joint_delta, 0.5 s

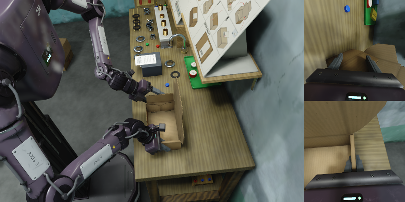R joints 11 28 -66 89 21 -53 52, 450 -94 22, 58 -2 -82, -2 -100 2, 9. L joints 32 44 -103 103 45 -52 143, 431 130 88, 76 -3 -65, 64 -14 75, 72. Torso joints 898. Base. Camera 416 -567 916, -1 64 -77, 99 -8 -8

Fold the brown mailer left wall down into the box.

R506496483489521498492497 L552498511505324454432495 B500500500
